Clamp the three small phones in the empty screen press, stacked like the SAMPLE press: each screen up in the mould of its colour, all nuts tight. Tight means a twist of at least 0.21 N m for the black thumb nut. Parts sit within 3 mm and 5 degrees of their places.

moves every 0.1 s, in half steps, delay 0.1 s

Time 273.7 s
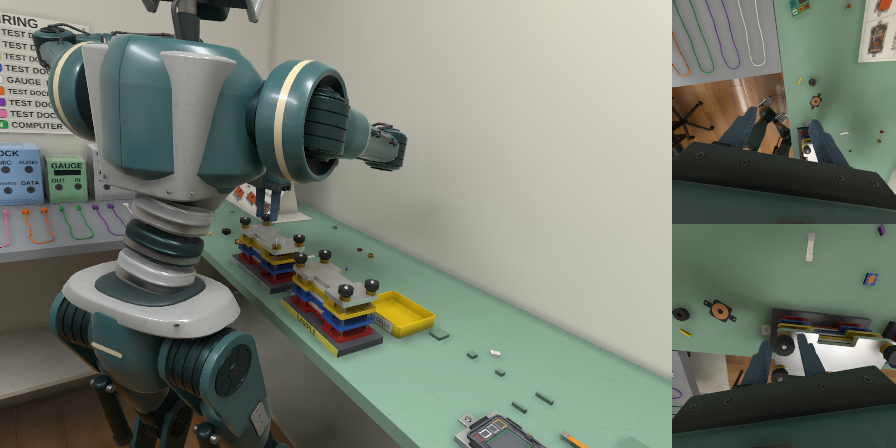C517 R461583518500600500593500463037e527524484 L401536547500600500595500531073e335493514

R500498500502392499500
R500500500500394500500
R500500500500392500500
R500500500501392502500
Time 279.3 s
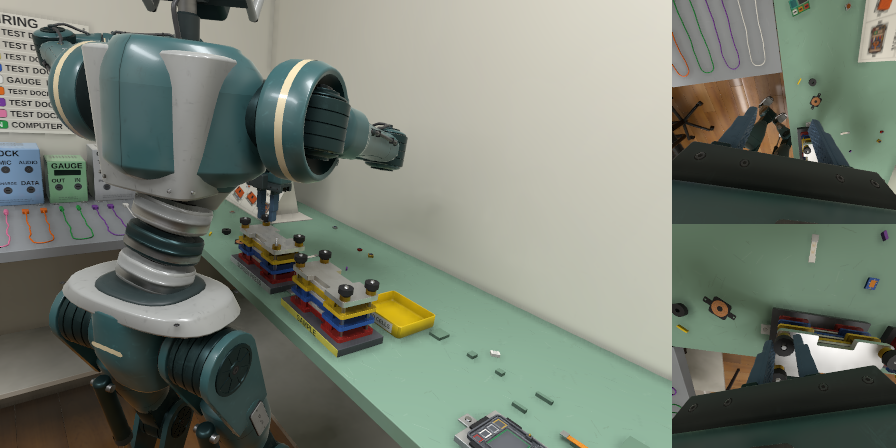C517 R461583518500600500581500441027e527525484 L401536547500600500595500531073e335492514

R500500500500608500500
R500500500500608500500
R500500500500608500500
R500500500501600502500
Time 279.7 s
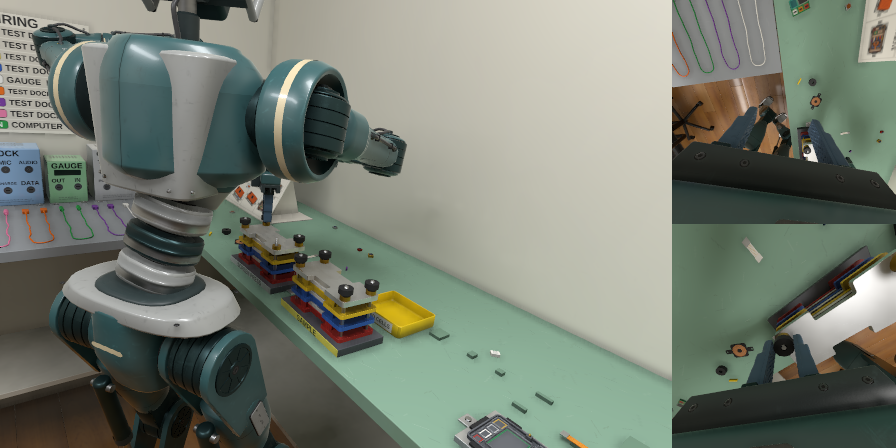C517 R461583518500600500515500401027e527528483 L401536547500600500595500531073e335492514

R500500500501564502500
R500500500500524500500
hold
hold
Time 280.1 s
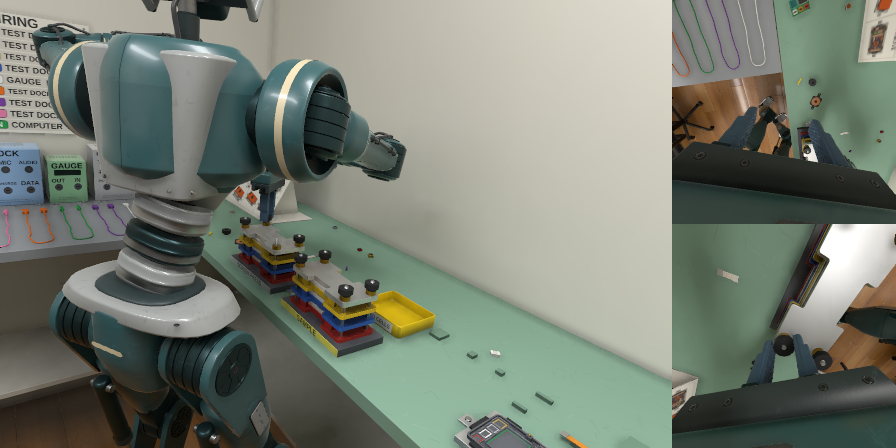C517 R461583518500600500476500403027e527530483 L401536547500600500595500531073e335492514

R500500500500500500510
hold
hold
hold
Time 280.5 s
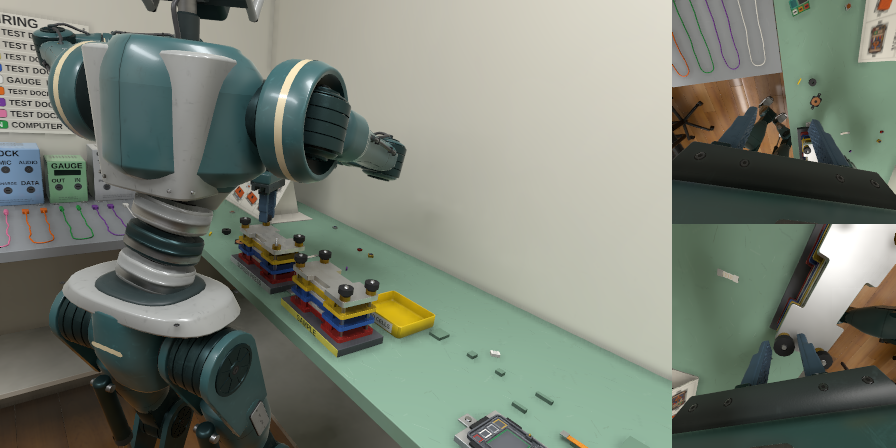C517 R461583518500600500476500403037e527530483 L401536547500600500595500531073e335492514

R500500500500492500500
R500500500500456500500
R500500500500416500500
R500500500500396500500
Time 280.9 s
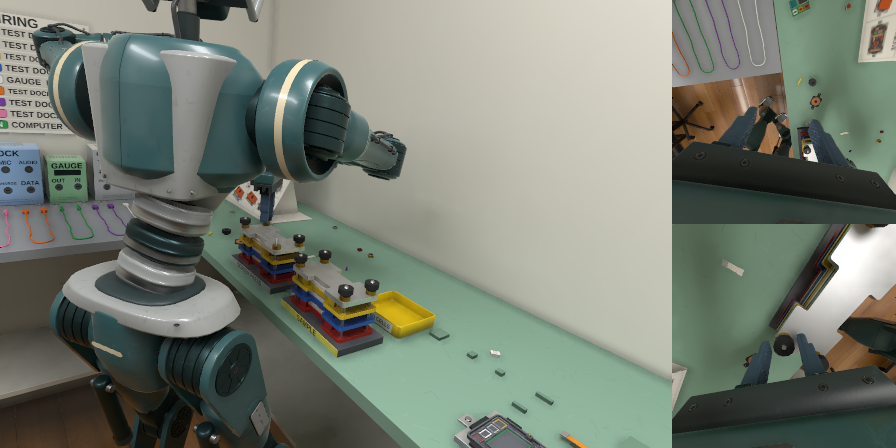C517 R461583518500600500498500400037e527530483 L401536547500600500595500531073e335492514

R500500500500392500500
R500500500500394500500
R500500500500394500500
R501500502502392499500
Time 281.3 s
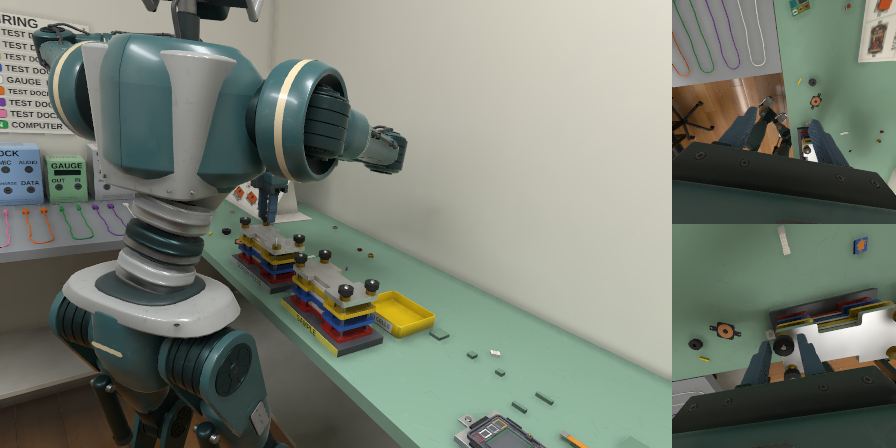C517 R461583518500600500575500434037e528526484 L401536547500600500595500531073e335492514

R500500500502390499500
R500500500500392500500
R500498500500392500500
R500500500500392500500
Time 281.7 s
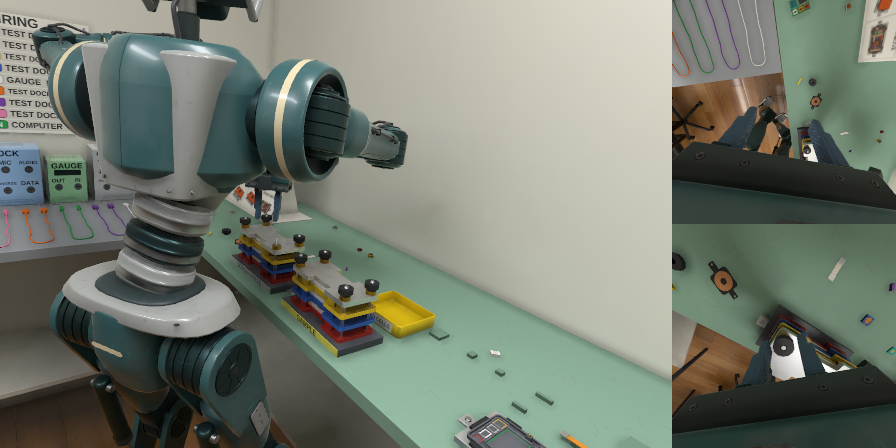C517 R461583519500600500600500498037e528524484 L401536547500600500595500531073e335492514

R500500500500392500500
R500500500500392500500
R500500500502392499500
R500500500502392499500
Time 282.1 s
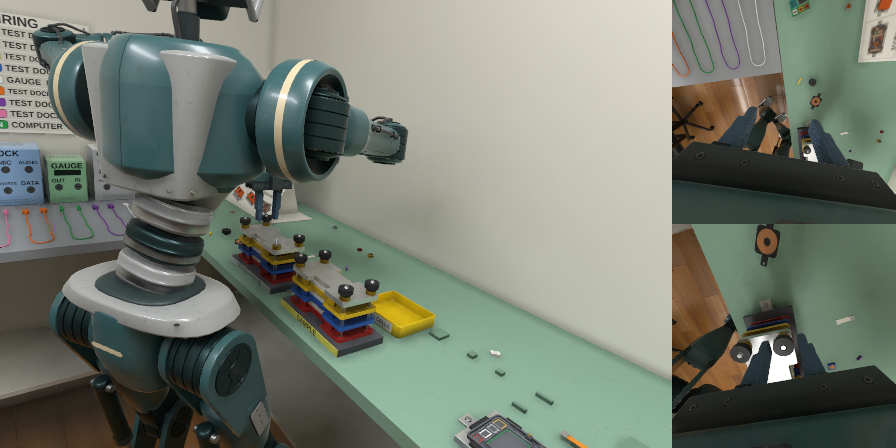C517 R461583518500600500572500569037e528522484 L401536547500600500595500531073e335492514

R500500500500392500500
R500500500500392500500
R500500500500394500500
R500500500500392500500
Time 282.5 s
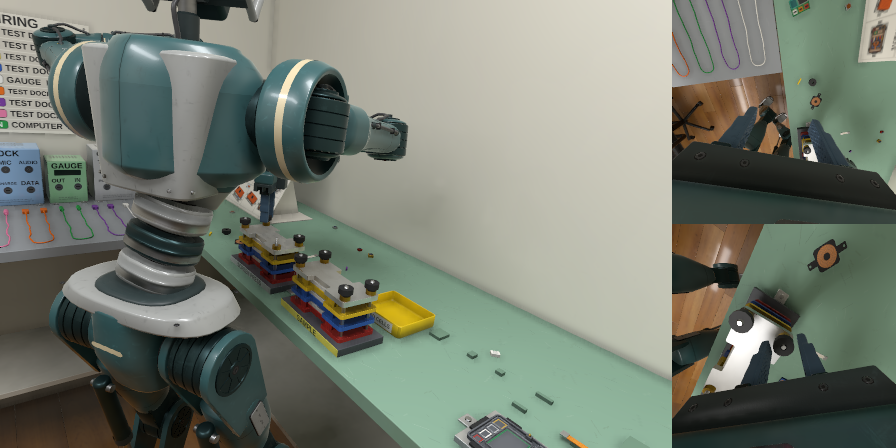C517 R461583518500600500501500600037e528520485 L401536547500600500595500531073e335492514

R500500500500392500500
R500500500500390500500
R500500500500392500500
R500500500500392500500
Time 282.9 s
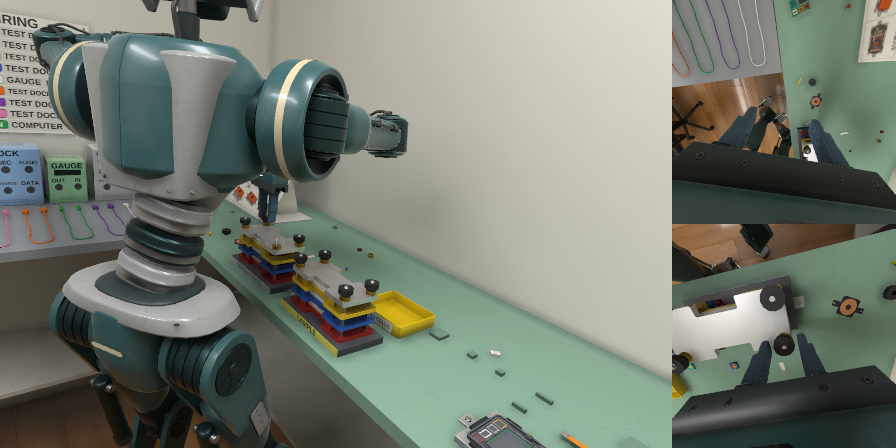C517 R461583518500600500430500572037e528518485 L401536547500600500595500531073e335492514

R500500500500392500500
R500500500502392499500
R500500500502392499500
R500500500500392500500
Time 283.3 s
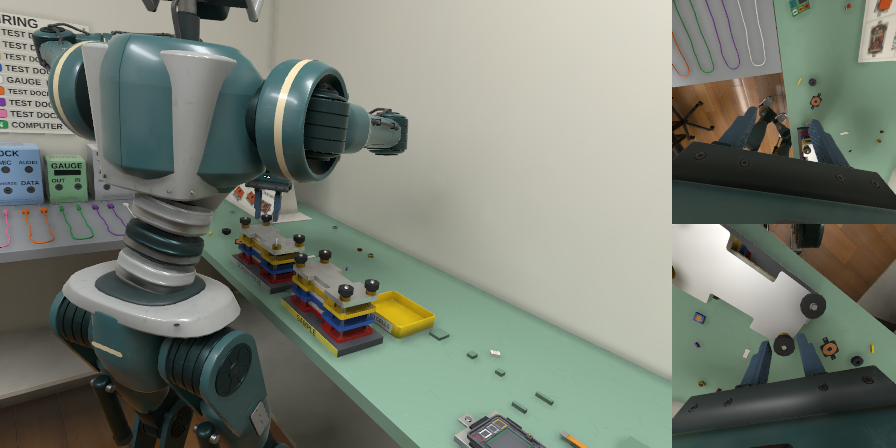C517 R461583518500600500400500500037e528517485 L401536547500600500595500531073e335492514

R500500500500394500500
R500500500500392500500
R500500500500400500500
R500500500502436499500
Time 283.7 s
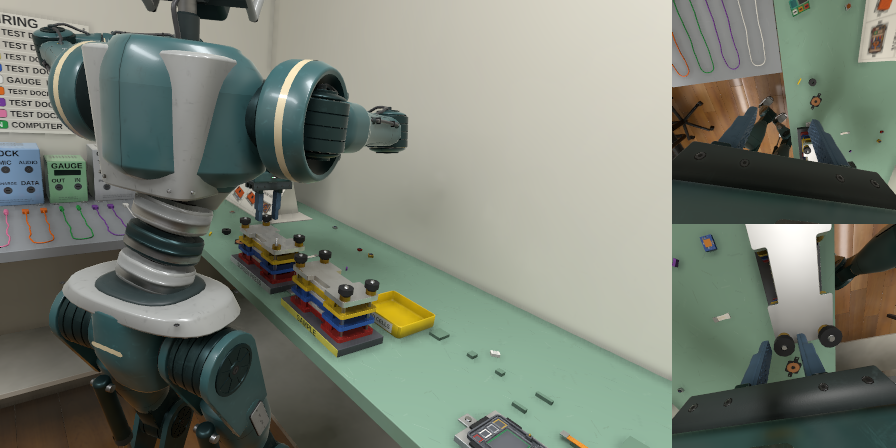C517 R461583518500600500429500430037e528516485 L401536547500600500595500531073e335492514

hold
R500500500500496500500
hold
hold
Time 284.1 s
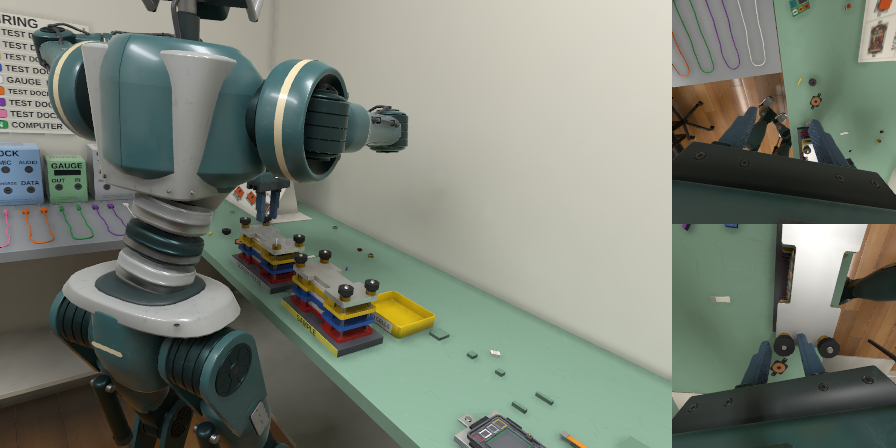C517 R461583518500600500444500417037e528516485 L401536547500600500595500531073e335492514

R500500500499500498463
hold
hold
hold
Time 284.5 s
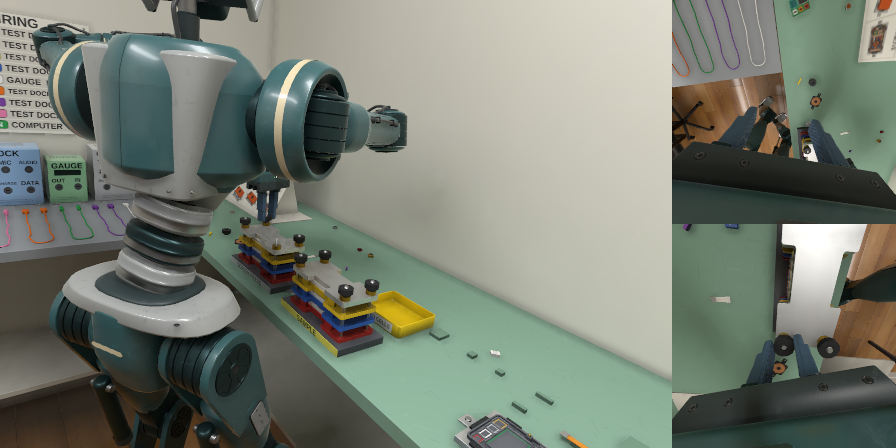C517 R461583518500600500444500417027e527516485 L401536547500600500595500531073e335492514

R500500500500508500500
R500500500500544500500
R500500500500584500500
R500500500500604500500
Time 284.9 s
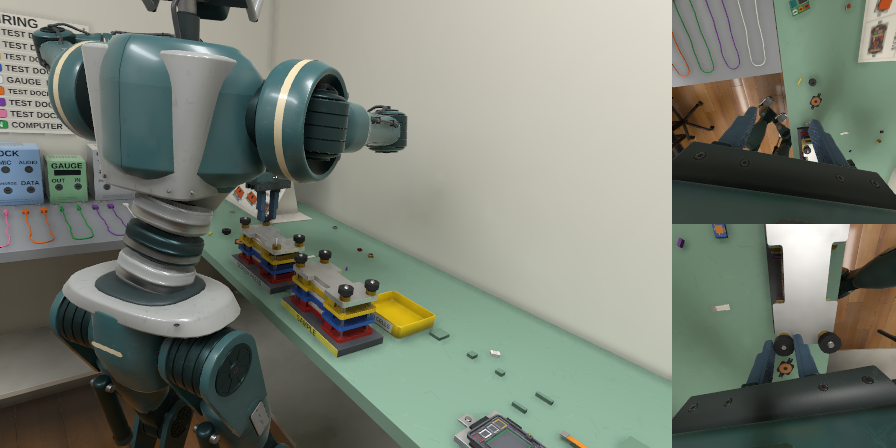C517 R461583518500600500428500431027e527516485 L401536547500600500595500531073e335492514

R500500500501608502500
R501500502501606502500
R500500500500608500500
R500500500498610501500e500500500
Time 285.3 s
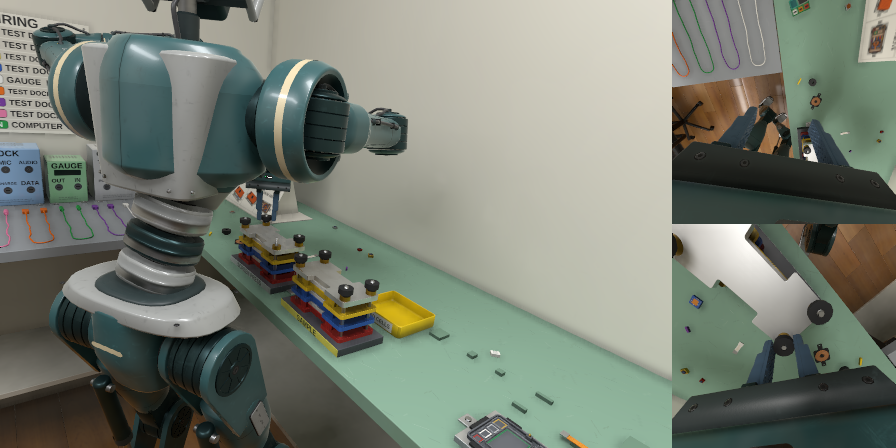C517 R461583518500600500400500502027e528517485 L401536547500600500595500531073e335492514

R500500500498608501500
R500500500500608500500
R500500500500606500500
R500500500500610500500
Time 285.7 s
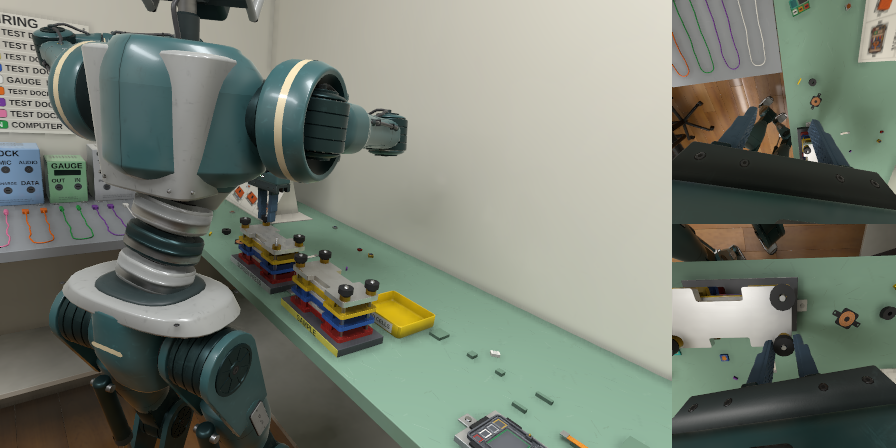C517 R461583518500600500431500572027e527518485 L401536547500600500595500531073e335492514

R500500500500610500500
R500500500500608500500
R500500500500610500500
R500500500500608500500
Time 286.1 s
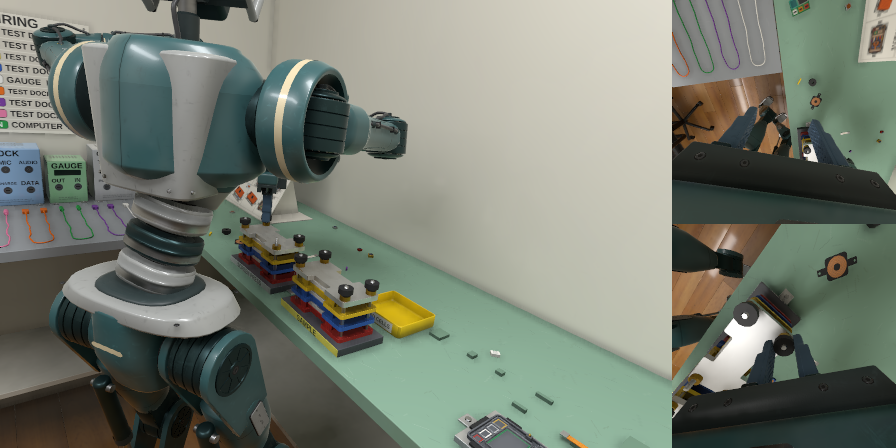C517 R461583518500600500503500600027e527519485 L401536547500600500595500531073e335492514

R500500500500608500500
R500500500500610500500
R500500500500608500500
R500500500501608502500
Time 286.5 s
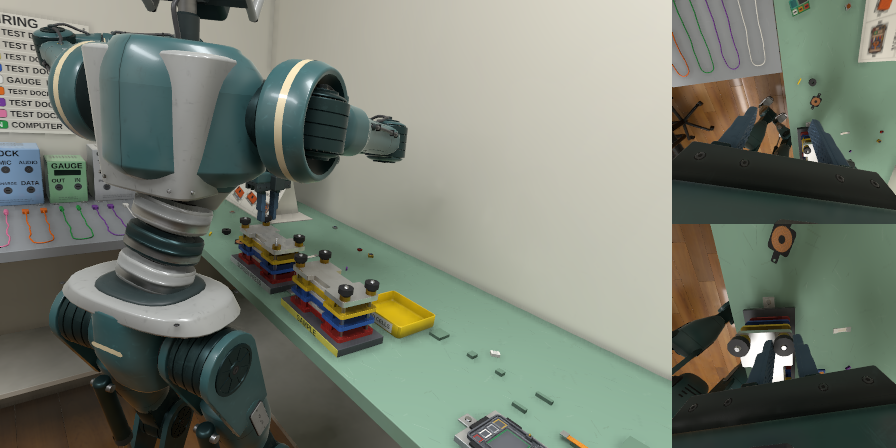C517 R461583518500600500580500560027e527521485 L401536547500600500595500531073e335492514

R500500500501606502500
R500500500498608501500
R500500500498608501500
R500500500500610500500
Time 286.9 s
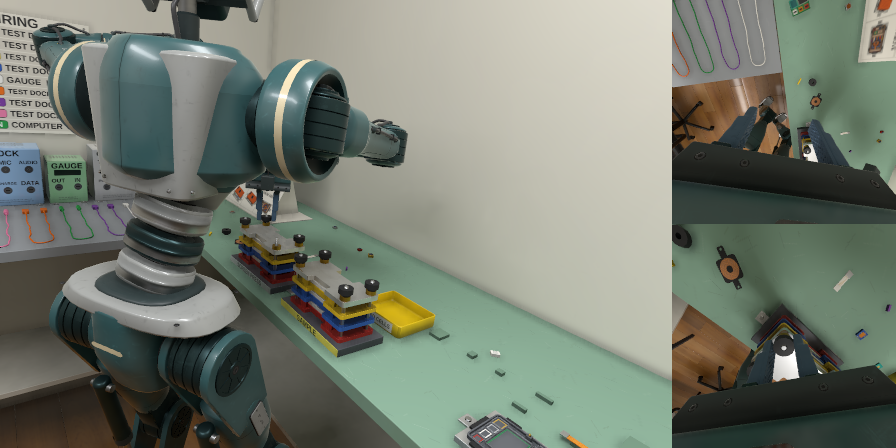C517 R461583518500600500600500496027e528523484 L401536547500600500595500531073e335492514

R500500500500608500500
R500500500500608500500
R500500500500606500500
R500500500500606500500
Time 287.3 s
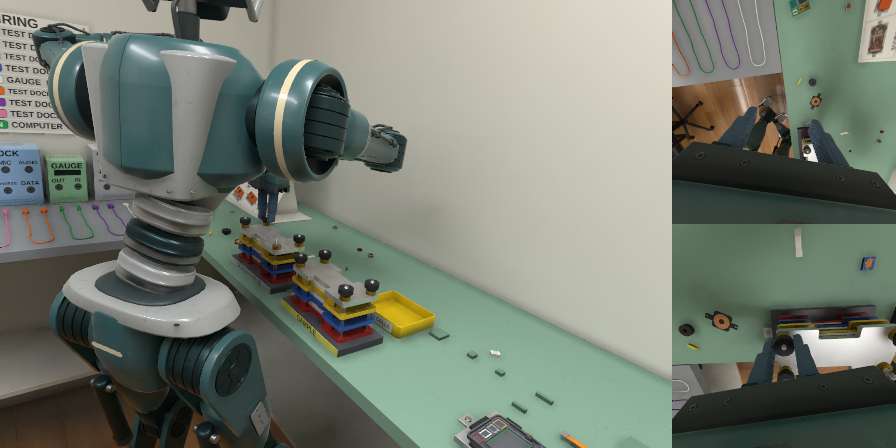C517 R461583518500600500567500426027e527526484 L401536547500600500595500531073e335492514

R500500500501608502500
R500500500501608502500
R500500500500600500500
R500500500500566500500
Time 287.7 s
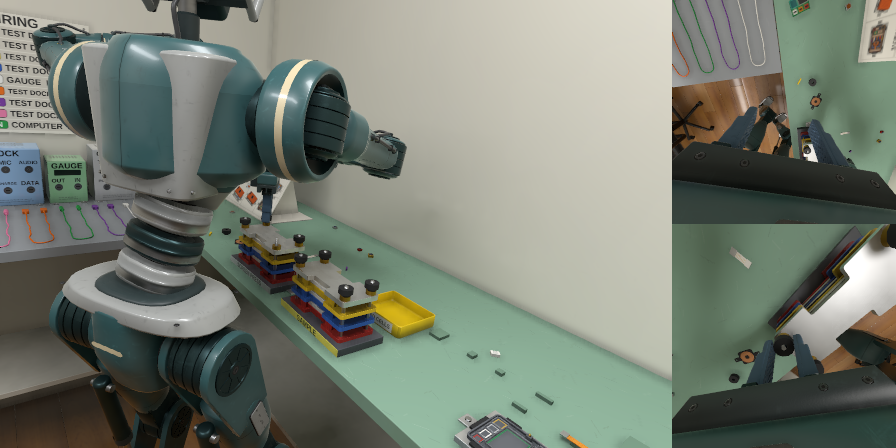C517 R461583518500600500497500400027e527529483 L401536547500600500595500531073e335492514

hold
hold
hold
R500500500500500500510
hold
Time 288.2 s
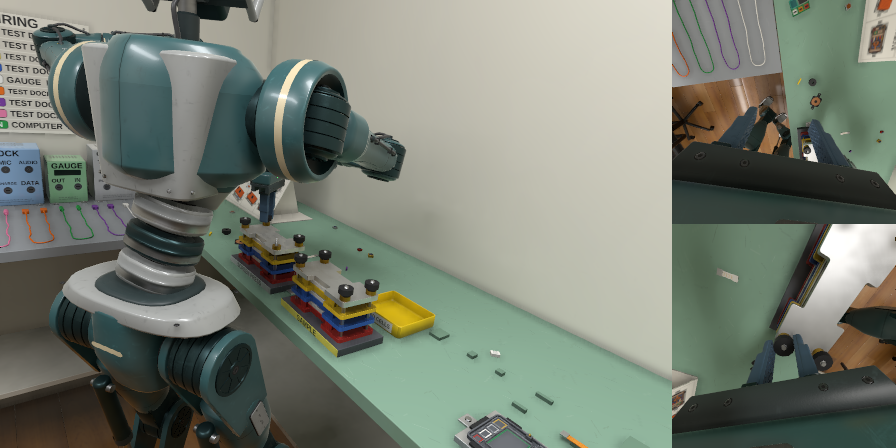C517 R461583518500600500477500403027e527530483 L401536547500600500595500531073e335492514

hold
hold
R500500500500476500500
R500500500500434500500
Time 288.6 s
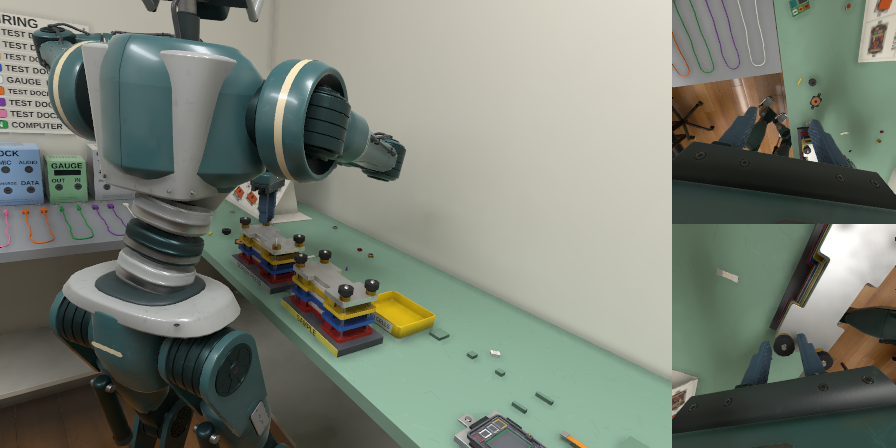C517 R461583518500600500477500403037e527530483 L401536547500600500595500531073e335492514

R500500500500404500500
R500500500500396500500
R501500502500392500500
R500500500500392500500
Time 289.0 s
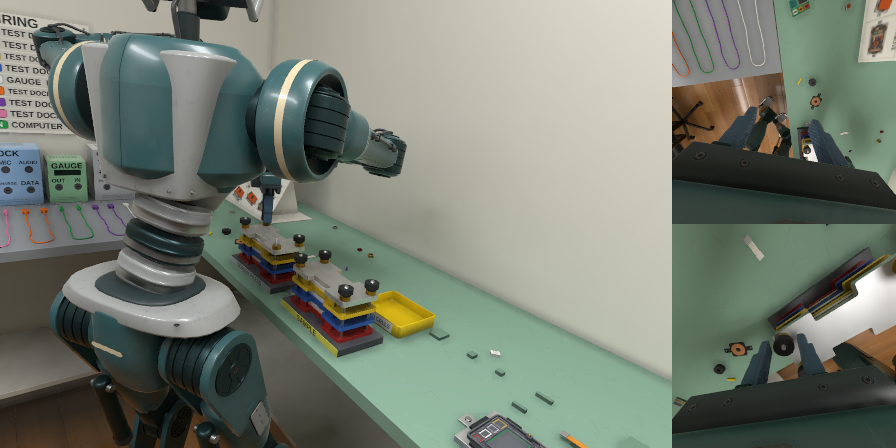C517 R461583518500600500536500407037e527528483 L401536547500600500595500531073e335492514

R500500500500392500500
R500500500500392500500
R500500500500392500500
R500500500502390499500
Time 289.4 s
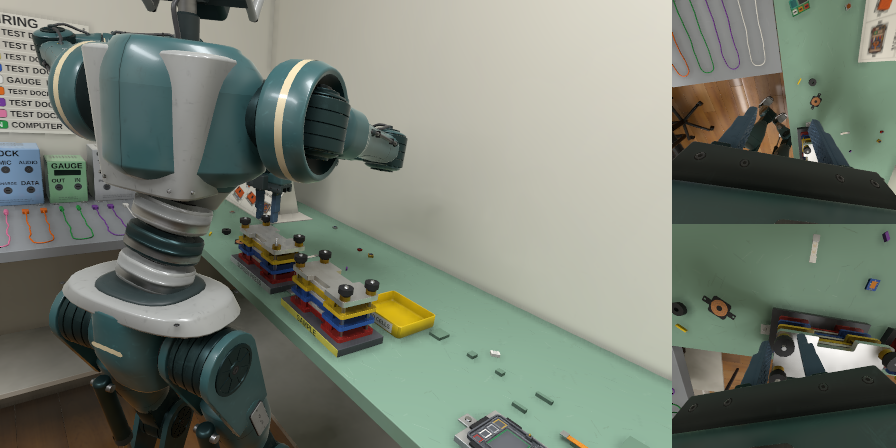C517 R461583518500600500591500459037e527525484 L401536547500600500595500531073e335492514

R500500500502392499500
R500500500500394500500
R500500500500392500500
R500500500500390500500
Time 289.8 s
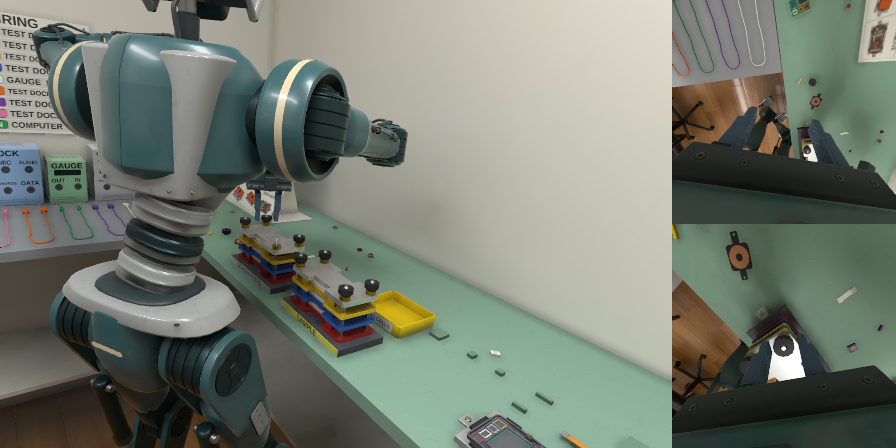C517 R461583518500600500593500536037e528523484 L401536547500600500595500531073e335492514

R500500500500390500500
R500500500500394500500
R500500500500394500500
R500500500500394500500
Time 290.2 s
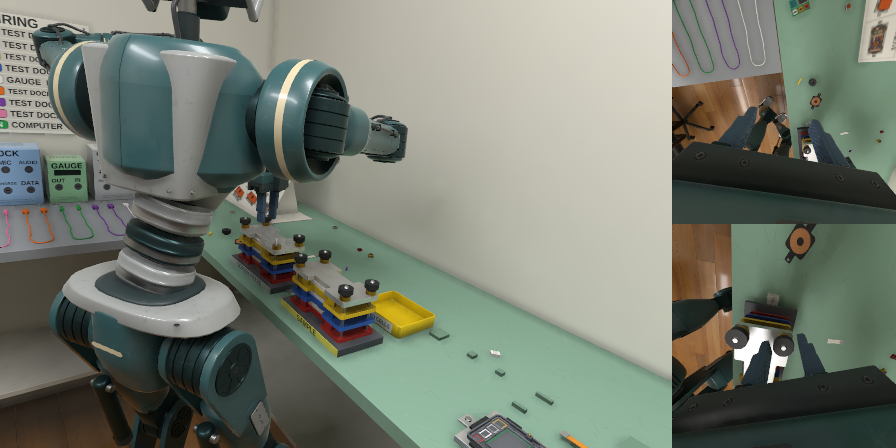C517 R461583518500600500539500592037e528521485 L401536547500600500595500531073e335492514

R500500500500392500500
R500500500500390500500
R500498500500392500500
R500498500500394500500
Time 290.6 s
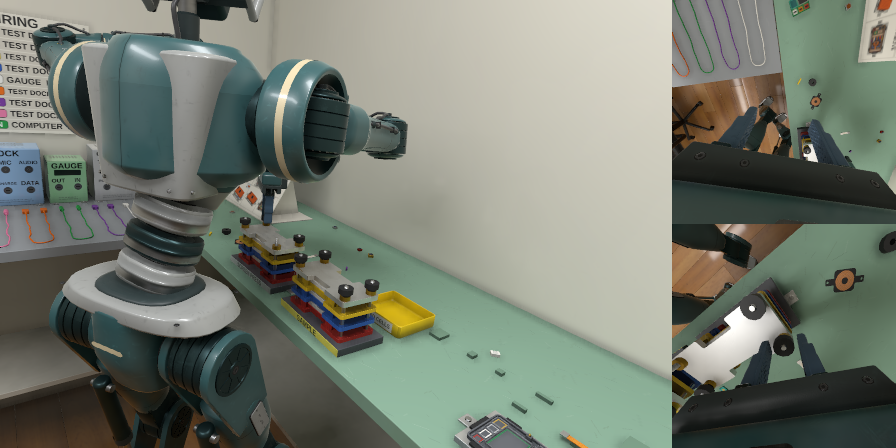C517 R461583518500600500462500593037e527519485 L401536547500600500595500531073e335492514

R500500500500392500500
R500500500500390500500
R500500500500392500500
R500500500500392500500
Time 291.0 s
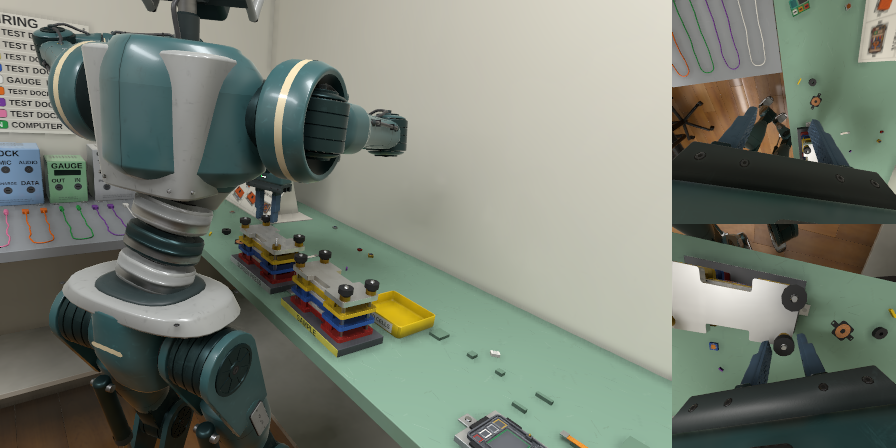C517 R461583518500600500408500539037e527518485 L401536547500600500595500531073e335492514

R500500500500394500500
R500500500502392499500
R500500500502392499500
R500500500500392500500
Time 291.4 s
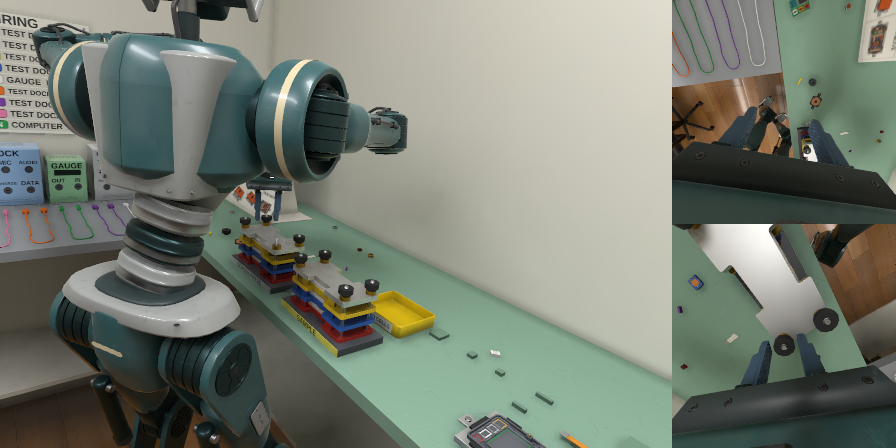C517 R461583518500600500407500462037e527516485 L401536547500600500595500531073e335492514

R500500500500414500500
R500500500500458500500
hold
hold
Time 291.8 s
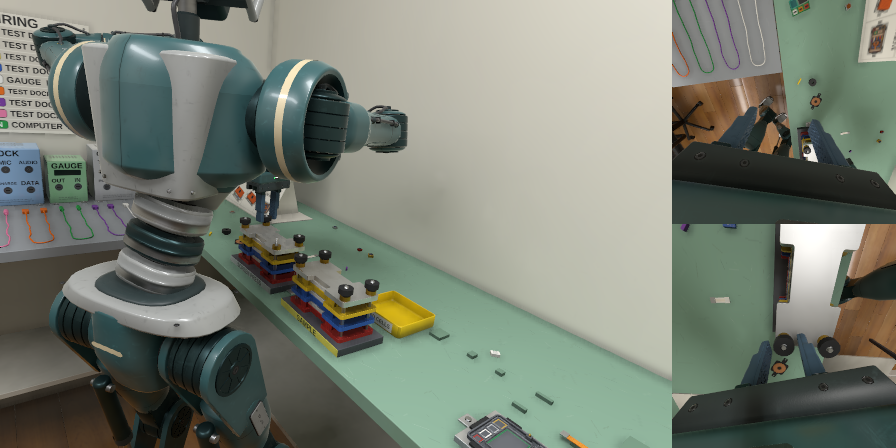C517 R461583518500600500444500417037e527516485 L401536547500600500595500531073e335492514

R500500500500500500464
hold
hold
hold
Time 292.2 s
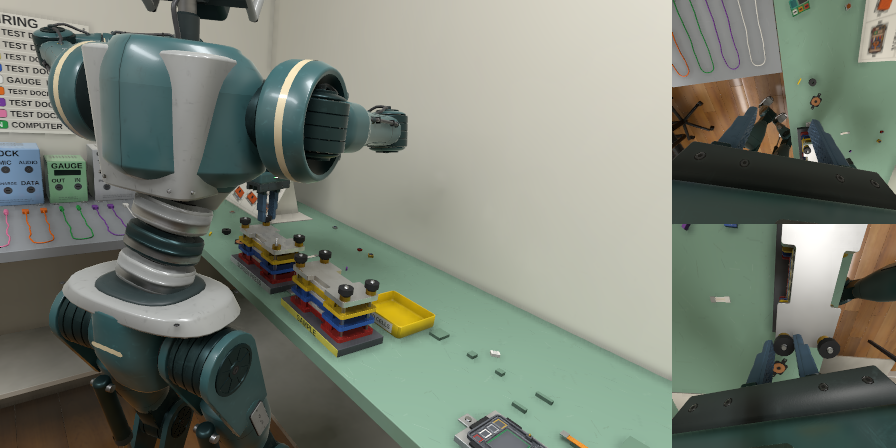C517 R461583518500600500444500417027e527516485 L401536547500600500595500531073e335492514

R500500500500508500500
R500500500500544500500
R500500500500584500500
R500500500500604500500
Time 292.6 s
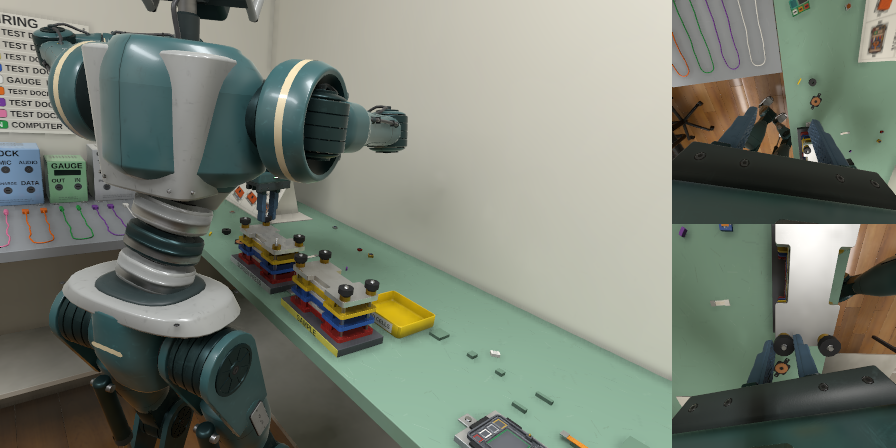C517 R461583518500600500427500431027e527516485 L401536547500600500595500531073e335492514

R500500500500606500500e500500500
R500500500498608501500
R500500500498608501500
R500500500500608500500
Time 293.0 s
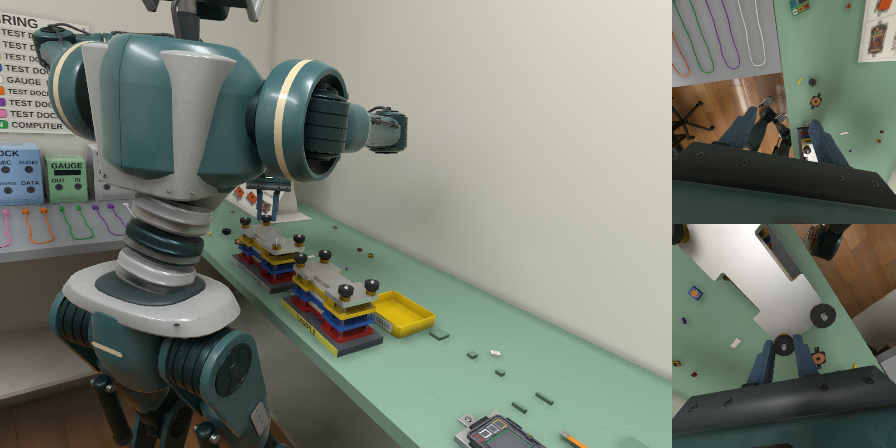C517 R461583518500600500400500493027e527516485 L401536547500600500595500531073e335492514

R500500500500608500500
R500500500500608500500
R500502500500608500500
R500502500500608500500
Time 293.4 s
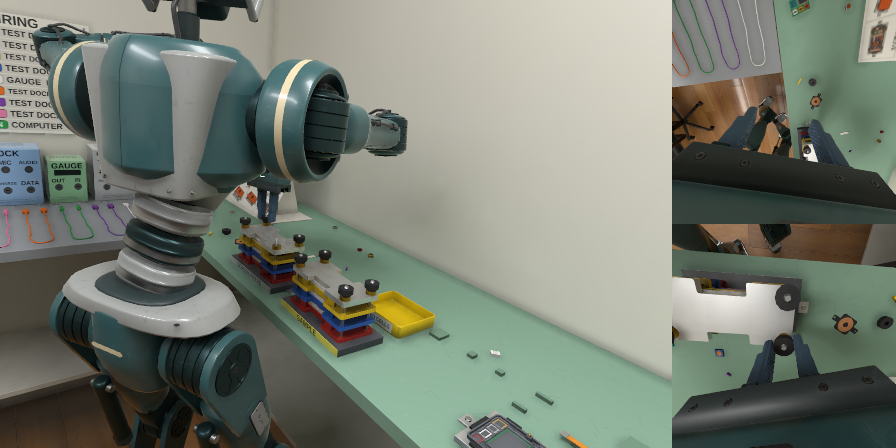C517 R461583518500600500431500573026e527518485 L401536547500600500595500531073e335492514

R500502500500608500500
R500502500500608500500
R500502500501610502500
R500502500501606502500
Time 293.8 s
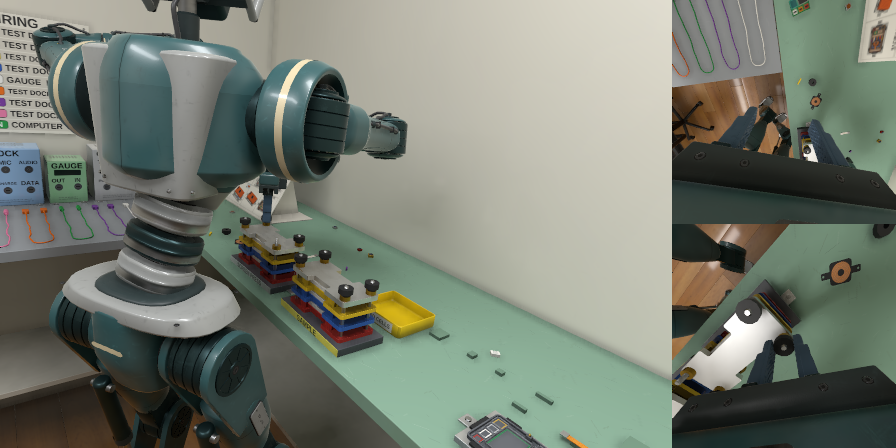C517 R461583518500600500494500600026e527519485 L401536547500600500595500531073e335492514

R500502500500606500500
R500502500498608501500
R500502500498608501500
R500502500500610500500
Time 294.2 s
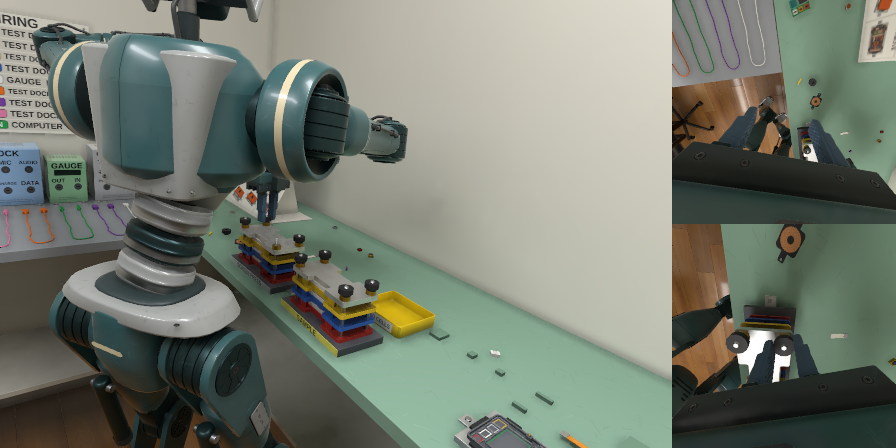C517 R461583518500600500573500569026e528522484 L401536547500600500595500531073e335492514

R500502500500610500500
R500502500500608500500
R500502500500606500500
R500502500500608500500e501508497
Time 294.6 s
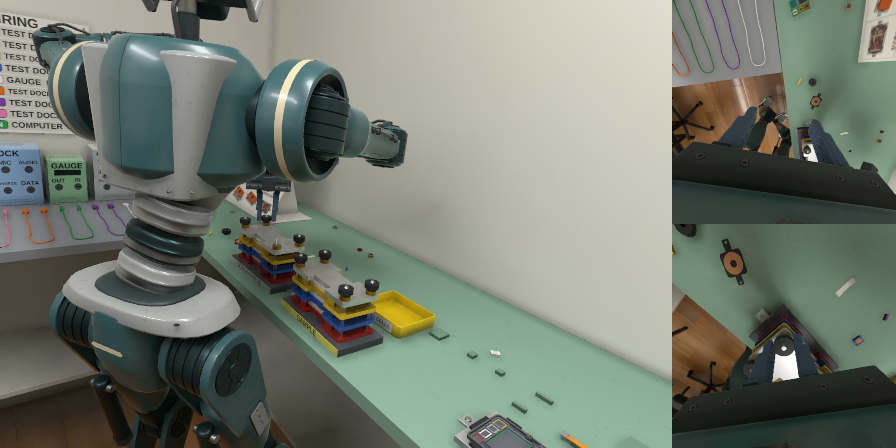C517 R461583518500600500600500506026e528524484 L401536547500600500595500531073e335492514

R500502500498608501500
R500502500499608503500
R500502500501608502500
R500502500500608500500
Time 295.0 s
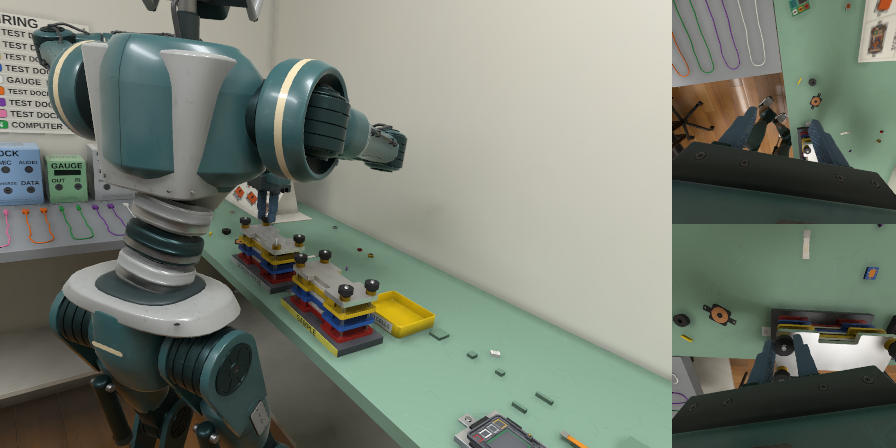C517 R461583518500600500574500433026e527526484 L401536547500600500595500531073e335492514

R500502500500608500500
R500502500500608500500
R500502500500602500500
R500502500500564500500
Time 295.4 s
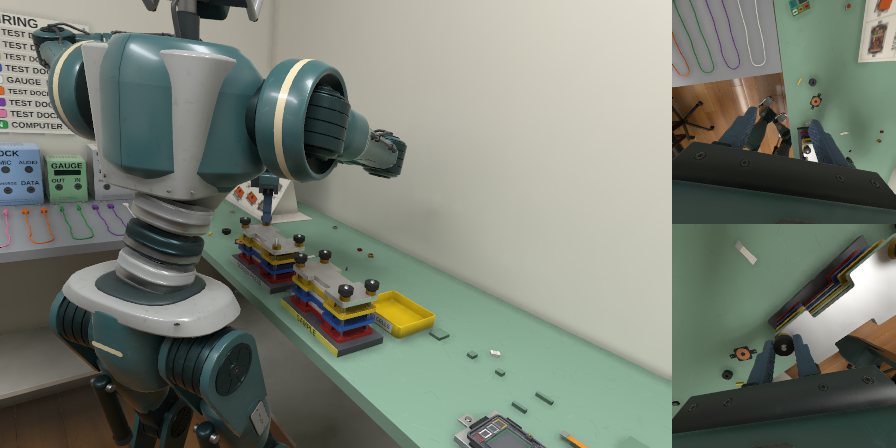C517 R461583518500600500505500400026e527529483 L401536547500600500595500531073e335492514

hold
R500502500500504500500
hold
hold
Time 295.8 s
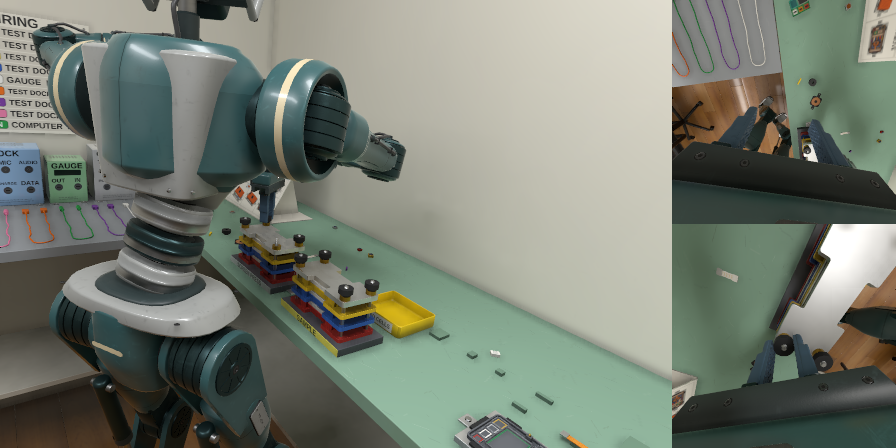C517 R461583518500600500477500403026e527530483 L401536547500600500595500531073e335492514

R500502500500498500510
hold
hold
R501500502500500500500
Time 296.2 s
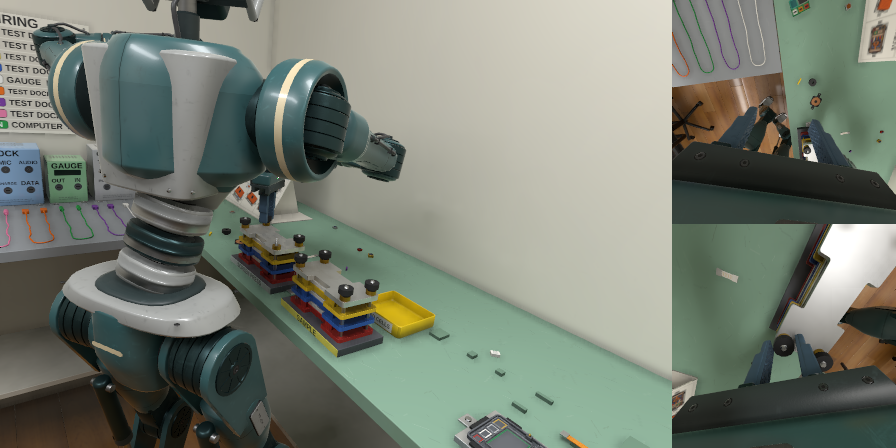C517 R461584518500600500477500403036e527531483 L401536547500600500595500531073e335492514

R500498500500492500500
R500498500500454500500
R500500500500412500500
R500500500500392500500
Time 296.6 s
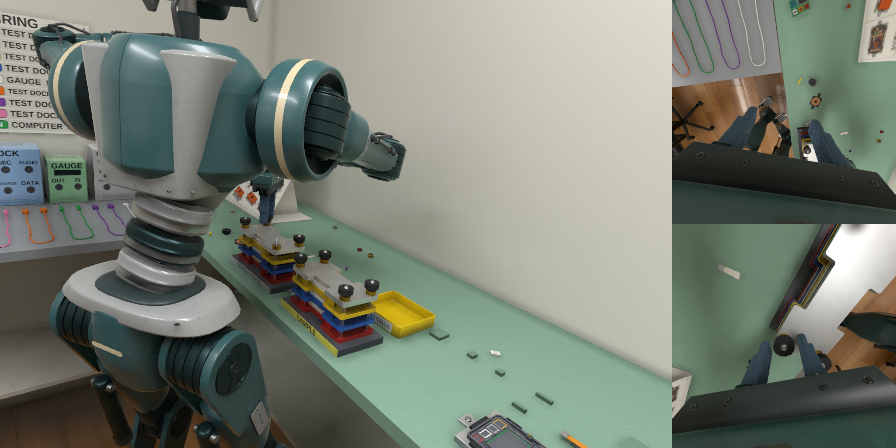C517 R461584518500600500490500400036e527530483 L401536547500600500595500531073e335492514

R500500500500388500500
R500500500500388500500
R500500500500388500500
R500500500502388499500
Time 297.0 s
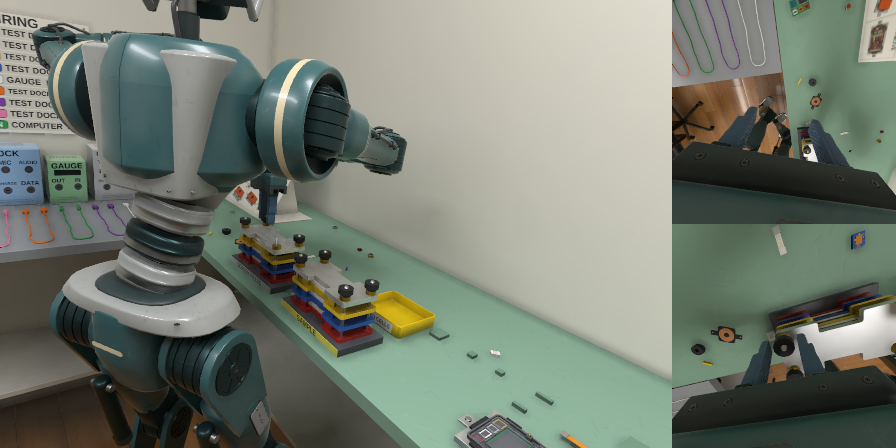C517 R461584518500600500565500424036e527527484 L401536547500600500595500531073e335492514

R500500500502388499500
R500500500500386500500
R500500500500386500500
R500500500500388500500
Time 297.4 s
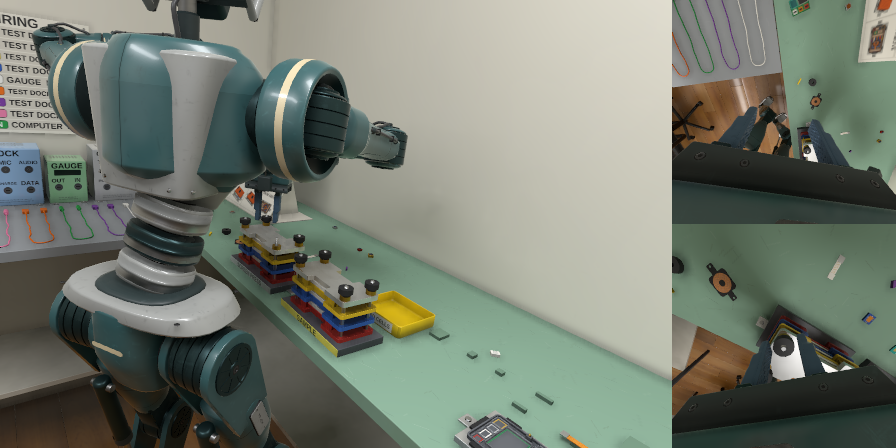C517 R461584518500600500600500496036e528524484 L401536547500600500595500531073e335492514

R500500500500388500500
R500500500500388500500
R500500500500388500500
R500498500500388500500
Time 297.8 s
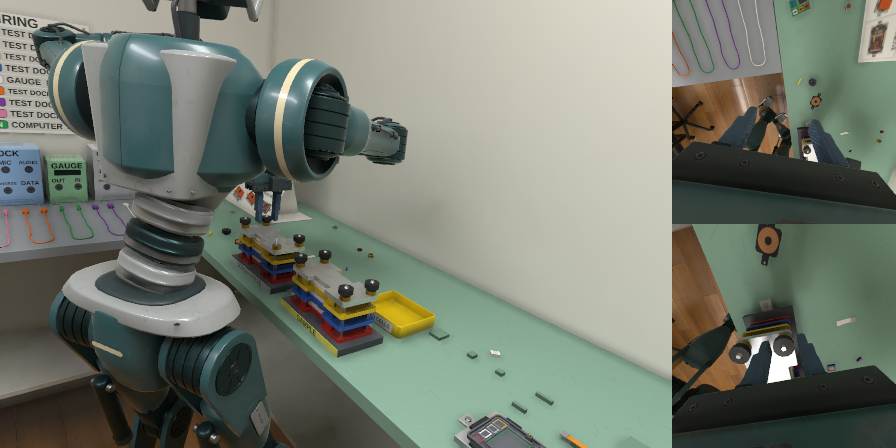C517 R461584518500600500571500570036e528522484 L401536547500600500595500531073e335492514

R500500500500394500500
R500500500500432500500
hold
hold
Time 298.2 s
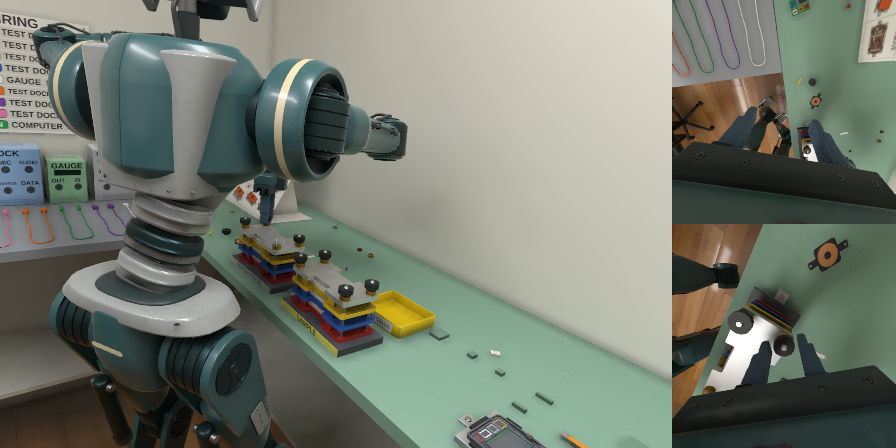C517 R461584518500600500509500600036e527520485 L401536547500600500595500531073e335492514

R500500500500500500500
hold
R500500500500500500464
hold
hold
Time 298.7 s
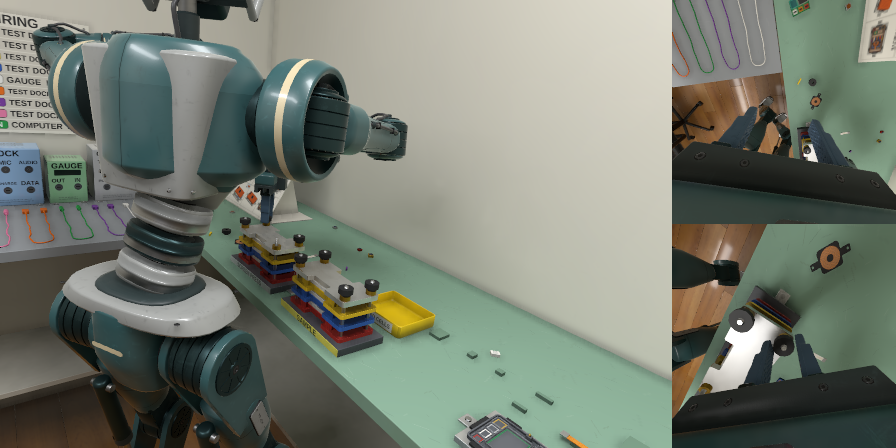C517 R461584518500600500508500600027e527520485 L401536547500600500595500531073e335492514

hold
R500500500500508500500
R500500500500540500500
R500500500500576500500
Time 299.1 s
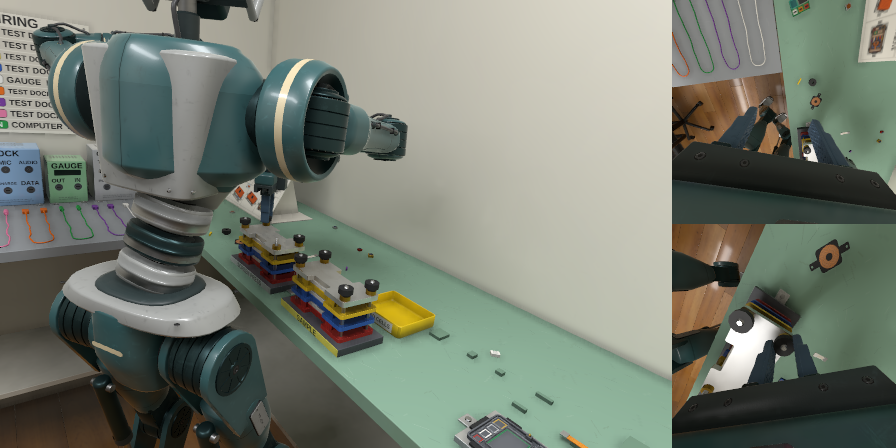C517 R461584518500600500513500599025e527520485 L401536547500600500595500531073e335492514

R500500500500594500500
R500500500500598500500
R500500500500600500500
R500500500500596500500
